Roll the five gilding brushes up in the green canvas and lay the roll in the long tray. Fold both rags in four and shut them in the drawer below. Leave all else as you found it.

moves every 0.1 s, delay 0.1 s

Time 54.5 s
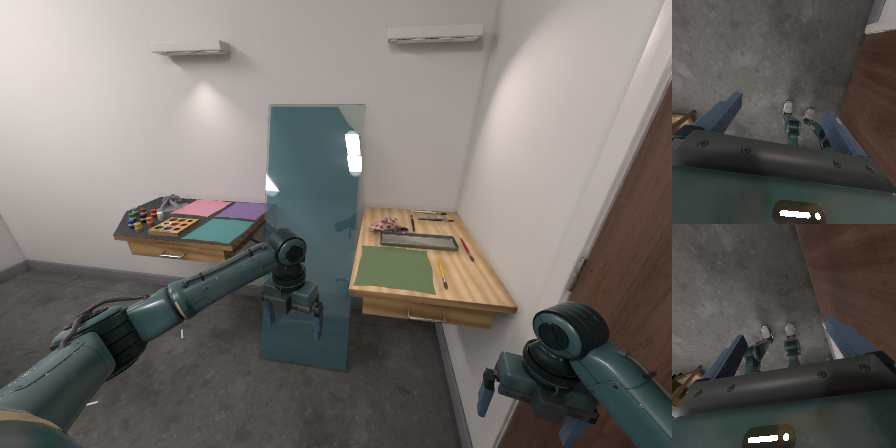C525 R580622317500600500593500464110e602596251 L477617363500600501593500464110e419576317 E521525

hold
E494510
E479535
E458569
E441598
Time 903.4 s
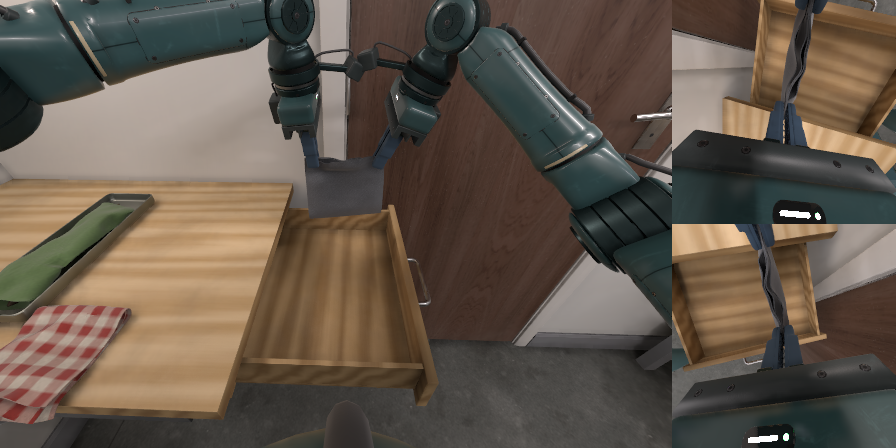C538 R521550362466592520502480598004e582542308 L492550362511597520497521402004e428508305 E502538

hold
hold
hold
hold
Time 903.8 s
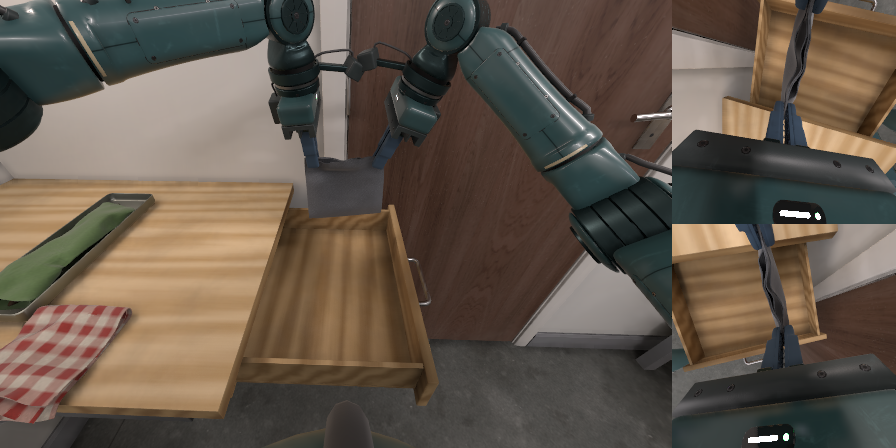C538 R521550362466592520502480598004e582542307 L492550362511597520497521402004e428508305 E502538

hold
hold
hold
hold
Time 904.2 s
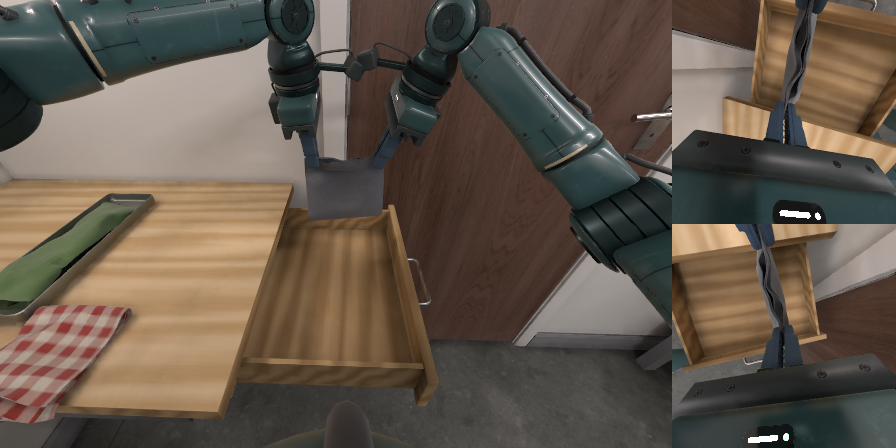C538 R521550362466592520502480598004e582542307 L492550362511597520497520402004e428508305 E502538

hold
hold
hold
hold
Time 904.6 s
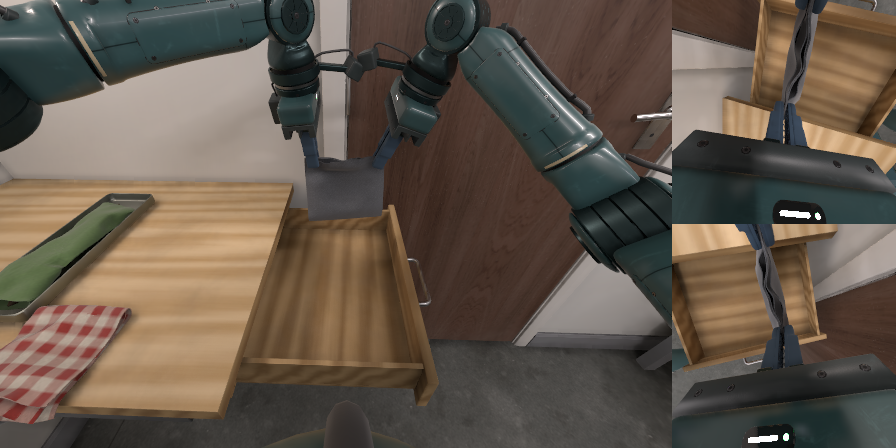C538 R521550362466592520502480598004e582542307 L492550362511597520497520402004e428508305 E502538

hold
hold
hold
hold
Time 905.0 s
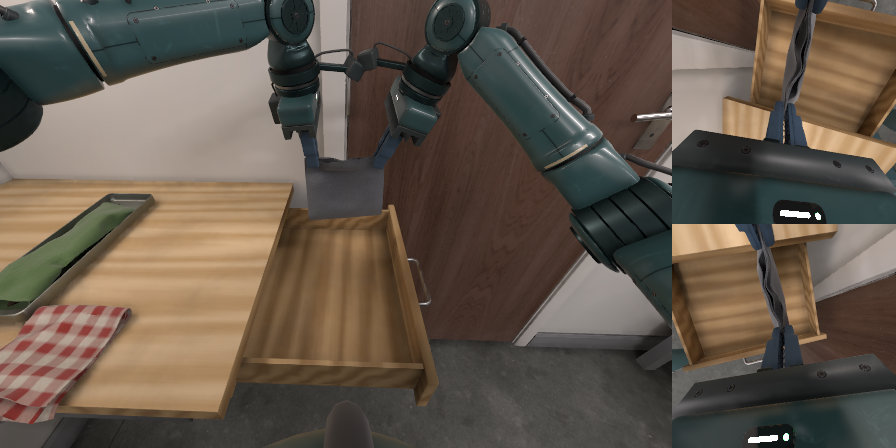C538 R521550362466592520502480598004e582542307 L492550362511597520497520402004e428508305 E502538

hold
R500502503 L500502503
R501505507 L501505507
R501509512 L501509512
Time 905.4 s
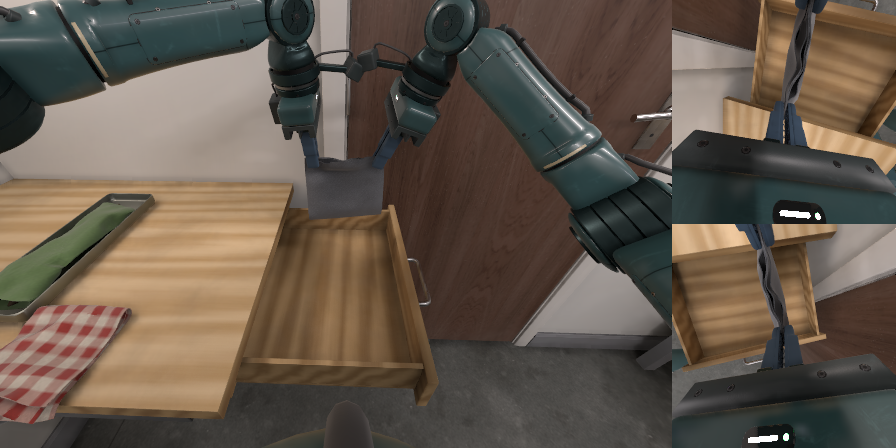C538 R521551363466592520502480598004e582543308 L492551364511597520497520402004e429509306 E502538

R501511515500500499500 L501511515500500501500
R501511517500501499500 L501511517
R502511517 L502512517
R502511517 L502511516
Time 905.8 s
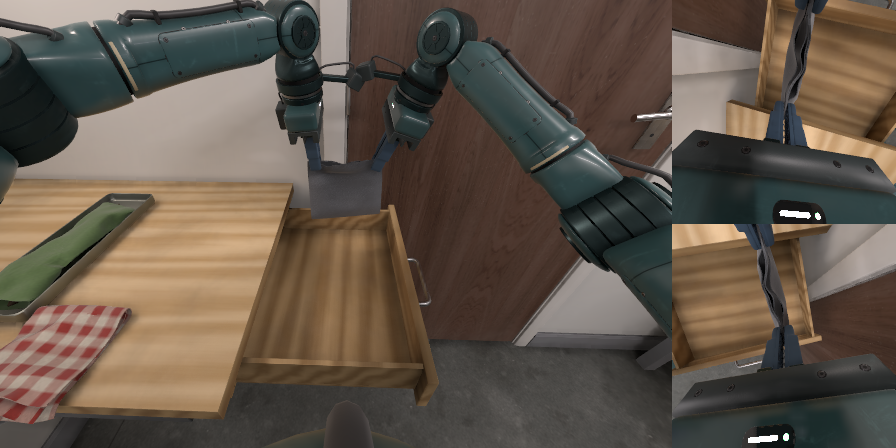C538 R521555370467592520503480598004e579543308 L492555370510597520497520402004e433512308 E502538

R502512516501500499500 L501512516
R501512516 L501512516
R501513515 L501513515500500501500
R501514513500501500500 L501515513
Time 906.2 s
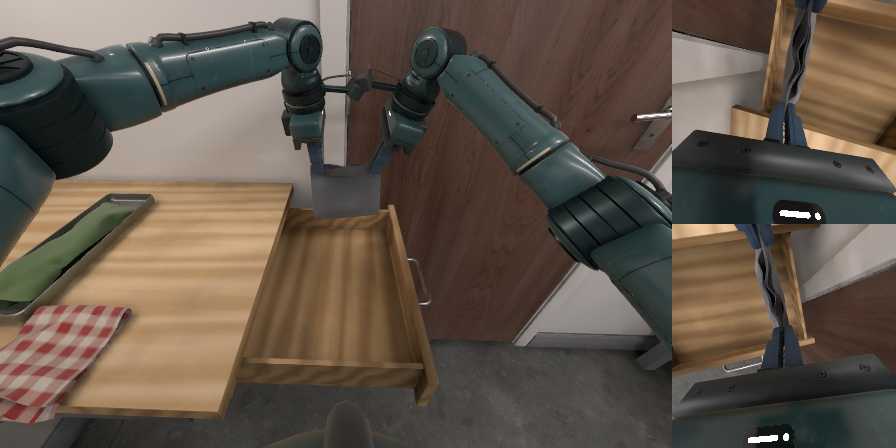C538 R522561377468592521502479598004e576543309 L493560377510598520497520402004e438516310 E502538

R501516512 L501516512
R500517511 L500516511
R500517511 L500516511
R500516511 L500517511
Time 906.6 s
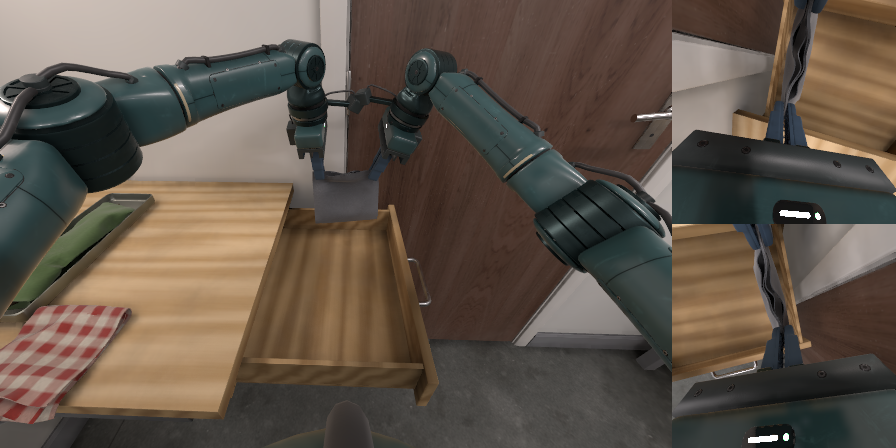C538 R522568382468592521503479598004e573545309 L493567382509598520497520402004e442521312 E502538

R500516511 L501517511
R500517509 L501517509501500500500e507506501
R501518506 L500517506
R500519502 L500518502
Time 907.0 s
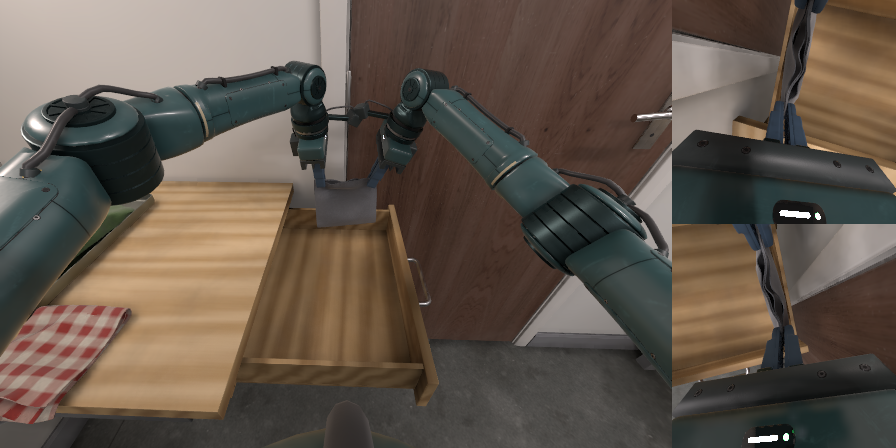C538 R522575386468592521503479598004e571547310 L493575386509597521497521402004e445524313 E502538

R500520499 L500520499
R500519498 L500520498
R500519497 L500520497
R500517493 L499518493
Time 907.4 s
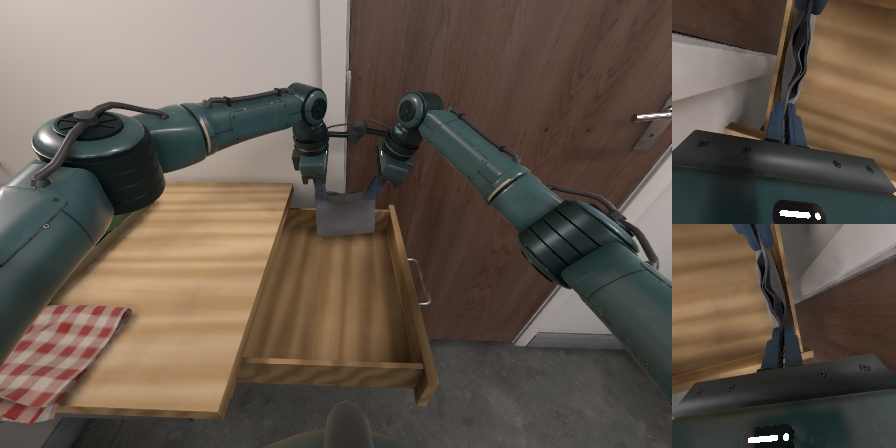C538 R522583385468592521503479598004e572552309 L493583385509597521497521402004e444528313 E502538

R500516489 L499516489
R499515486 L499514486
R500514485 L499514485
R500514485 L500514485499500500500
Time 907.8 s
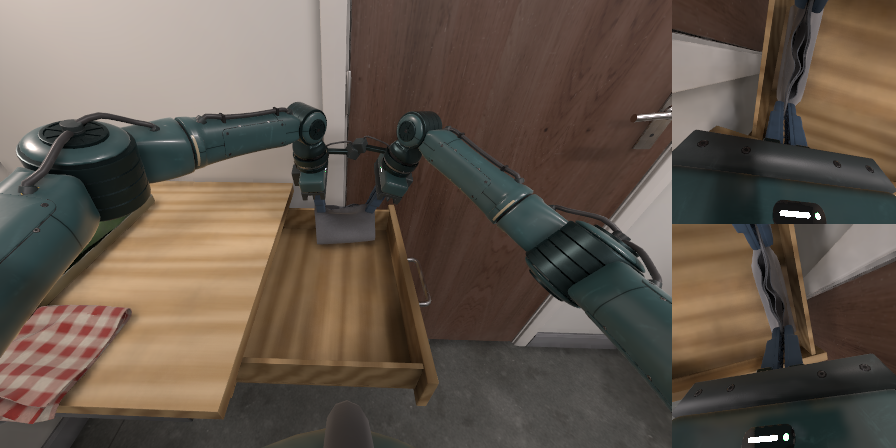C538 R522589380468592521503479598004e577559306 L493589380509597521497521402004e437530313 E502538

R500514485 L500514485
R499514486e512509494 L499513485e489499498
R499513485 L499513484e489498498
R500513484 L499512485
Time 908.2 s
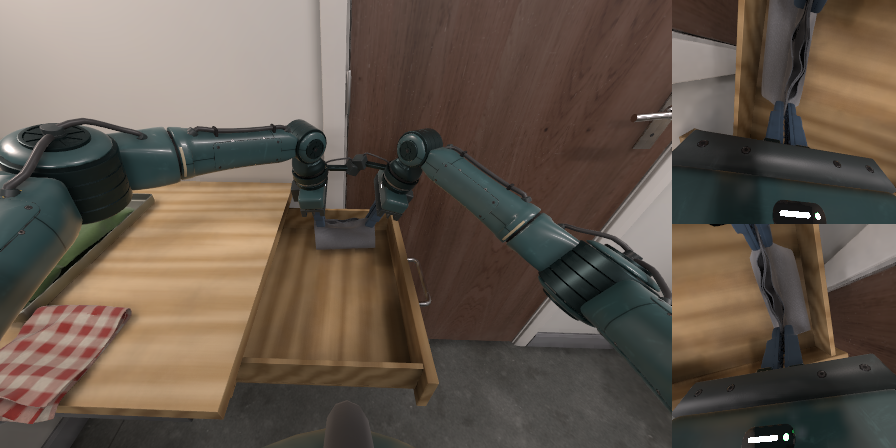C538 R522595374468592521503479598004e582563304 L493595374509597521497521402004e433530313 E502538

R499513485 L500514485
R500514485 L499514485
R499513485 L499513484
R500513484 L499512484
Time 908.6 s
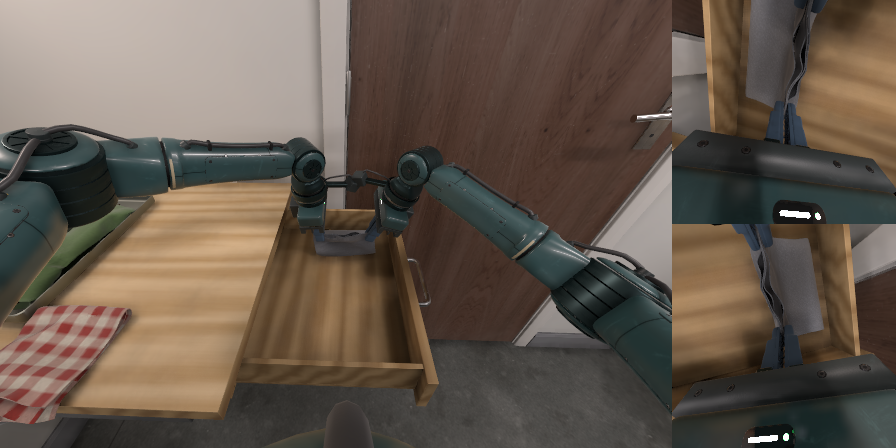C538 R521601367468592521503479598004e587568300 L492601367509597521497521402004e429531312 E502538

R499512484 L500512484
R500512483 L500512484
R500511484 L499512484
R499511484 L499511483e494498498
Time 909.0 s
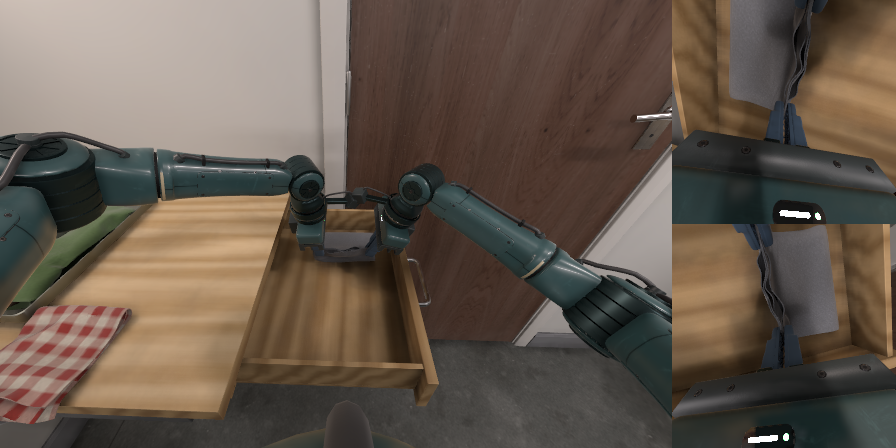C538 R521606360468592521503479598004e590572297 L492606361509597521497521402004e426533311 E502538

R499511483 L499510483
R500508486 L500508486
R500505490 L499506490
R500504494 L499503495
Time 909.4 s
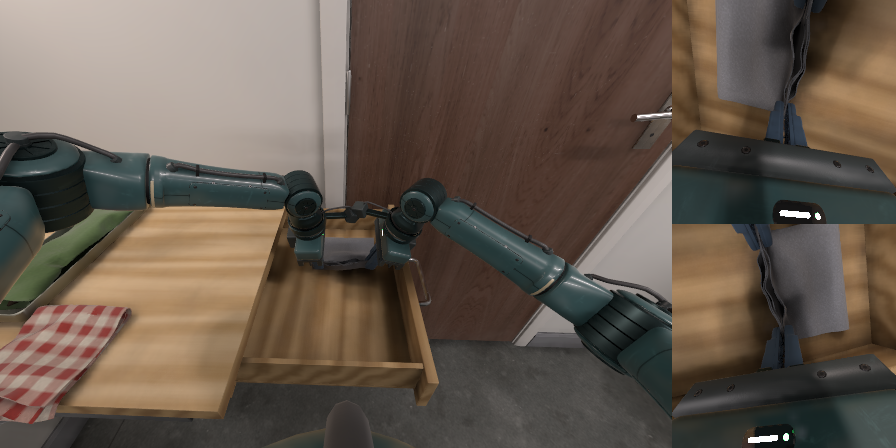C538 R521609355468592522503478598005e593575294 L492609355509597521497521402004e424532311 E502538

hold
hold
hold
R500501500499500500510 L500501499500500500510
R500501499499500500517 L500501498500500500517
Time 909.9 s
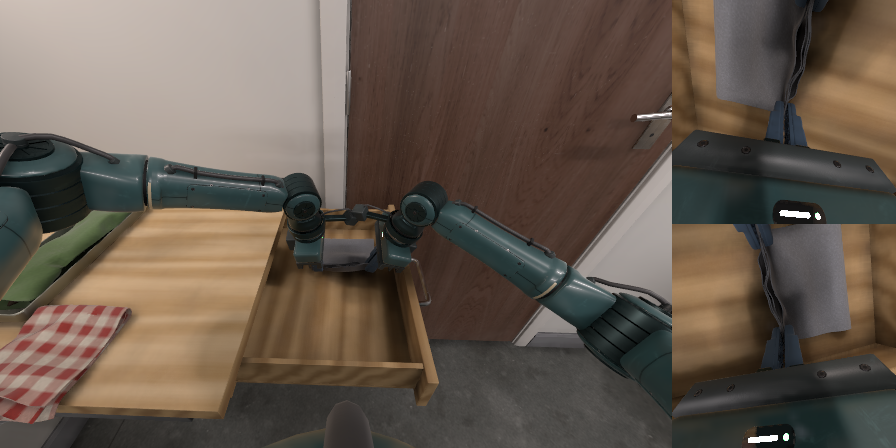C538 R521609354468592521503479598008e593575294 L492609354510597521497521402006e423532311 E502538

R499500498 L499500498
R499498497499499499518 L500498497499500500521
R499498496 L500497496
R500497495499500500512 L500496494500500500513
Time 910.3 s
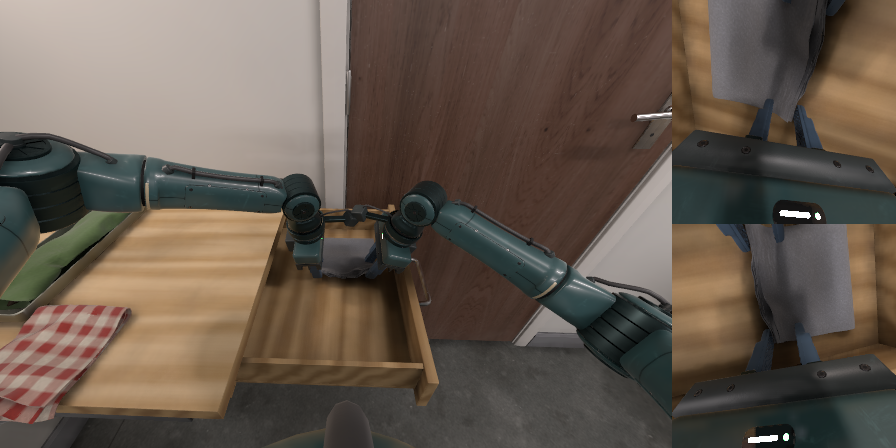C538 R521609353469593520502480598035e593575294 L492609353509598520497520402035e423531310 E502538

R500492493 L499492493
R500486492 L499486492
R500482493501500500500 L500482493
R500480495 L500480494
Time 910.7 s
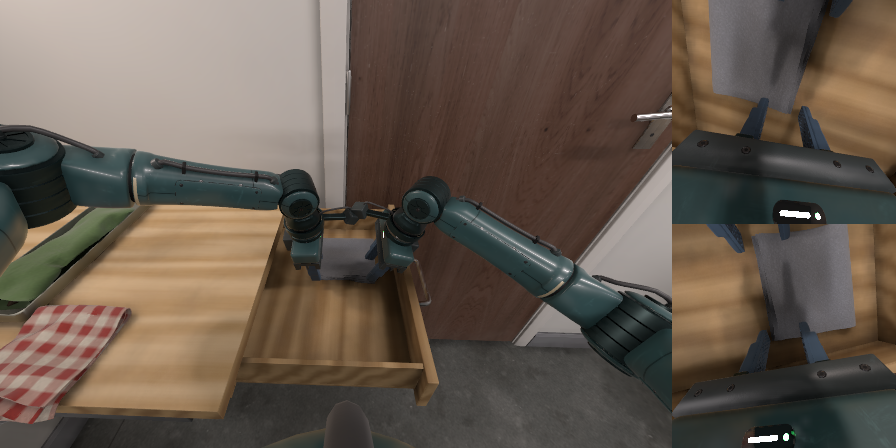C538 R521604350468593520503480598042e595573294 L492604350509597520497521402043e421529309 E502538

R500479496501500500500 L500479496501500500500
R499479496 L500479497
R500478496501500500500 L500479497501500500500e497486496
R500478497501500500500 L500478497501500500500
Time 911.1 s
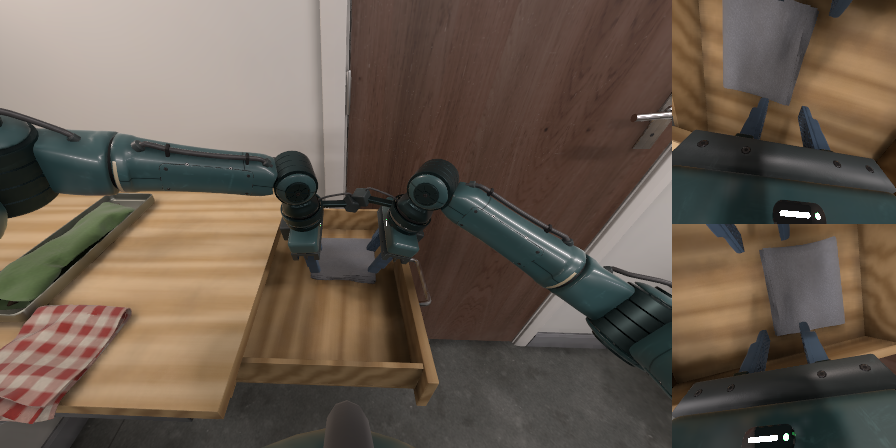C538 R521595348468592521503478598042e595570295 L492595348510597522497522402043e419524308 E502538

R500479497501500500500 L500478496
R499479497502500500500 L500479497501500500500
R499479496502500500500 L499479496502500500500
R500479495502500500500 L499480495503501500500
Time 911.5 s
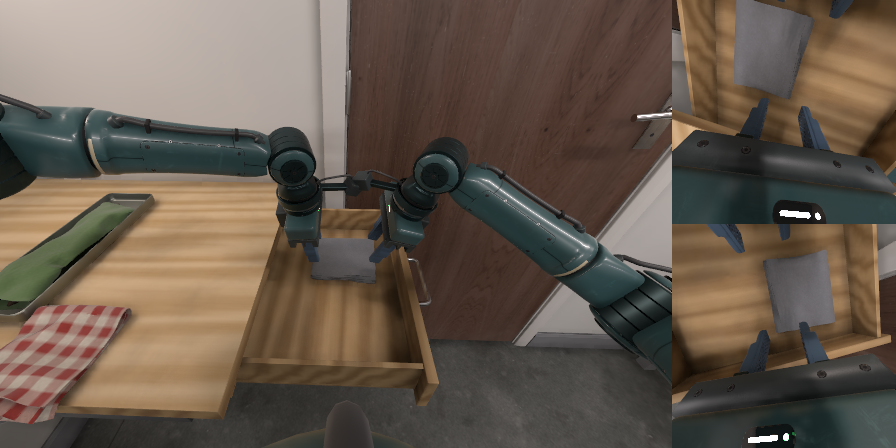C538 R520586346468592524503476597042e595567297 L492586346510597524497524403043e418519306 E502538

R499479495502499500500 L499479495503501500500
R499479495503499501500 L499479495503500499500
R499479495503500501500 L499479495e495486493
R500480495503500501500 L499480495502500499500e496486493
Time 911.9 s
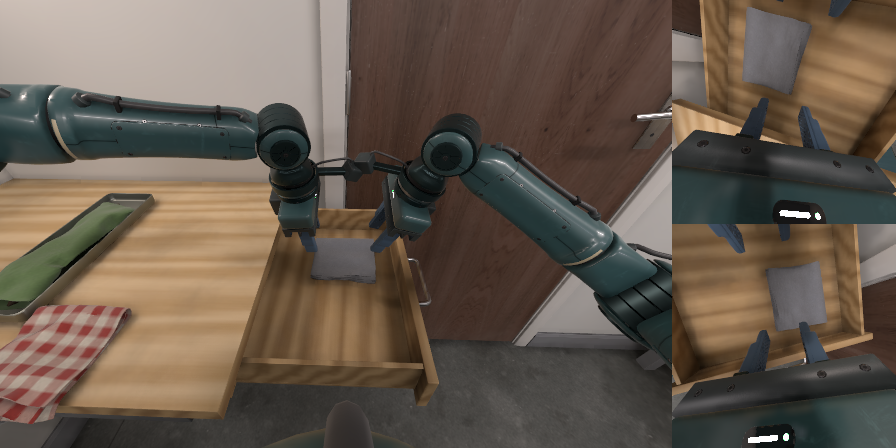C538 R520577344467591527503472596042e596563298 L491577344511596528497528404043e416515304 E502538

R499483496 L500483496502500500500e497491495
R499488497501500500500 L500488497502500500500e497496497
L500494499e498497498
R500498500
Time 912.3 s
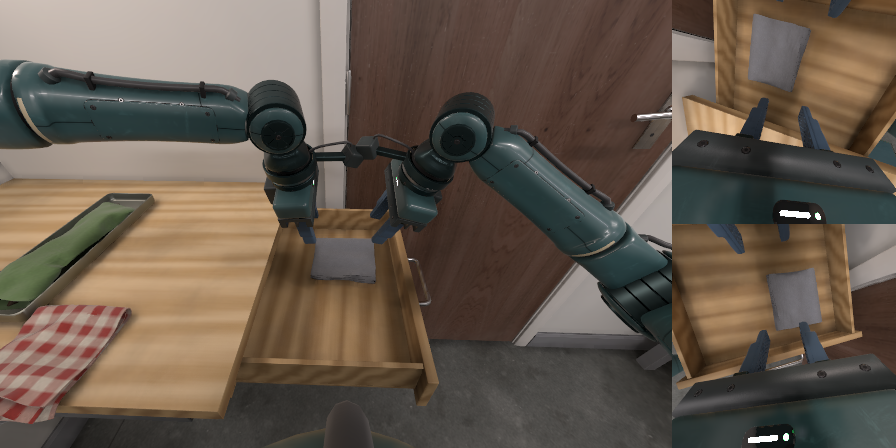C538 R520572343467590529503470595042e596561299 L491571343511595530497531405043e415512302 E502538

R500500500
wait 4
L501500499
hold
hold
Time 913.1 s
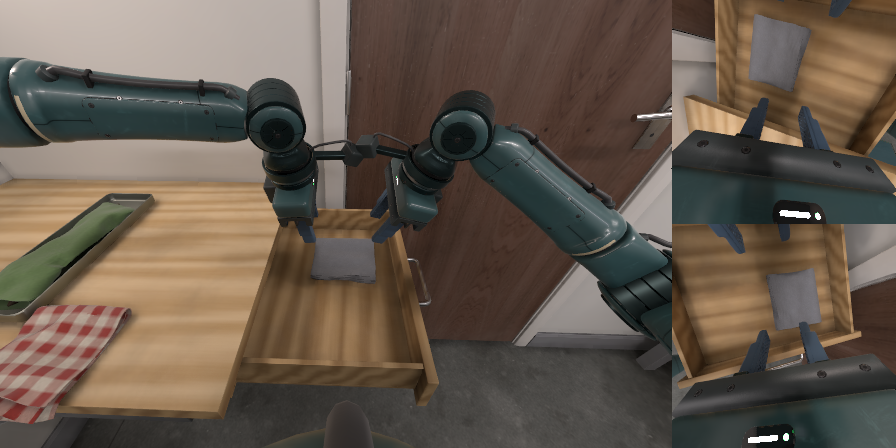C538 R520571343467590529503470595042e596561299 L491571343511595530497530405043e415512302 E502538

hold
B497502502
B489506509
L499500500 B478512518
B468518528
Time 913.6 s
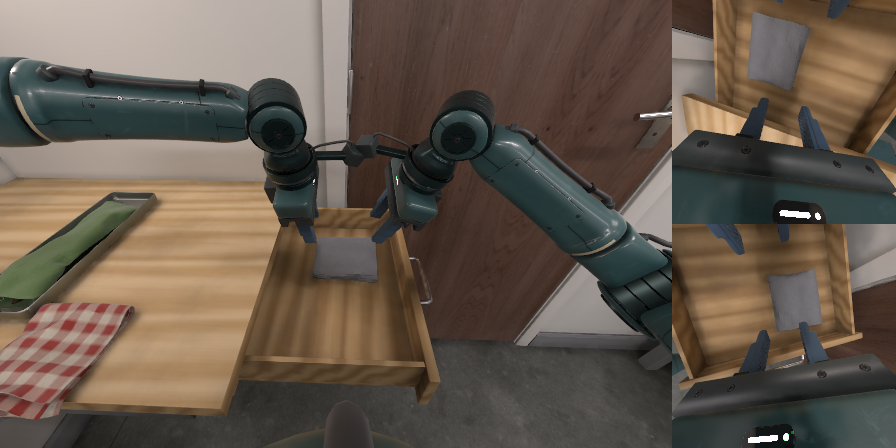C538 R520572343467590529503470596042e594561298 L491572343511595530497530405043e413511300 E502538

B458524536
B450528542
B444531547
B443531549
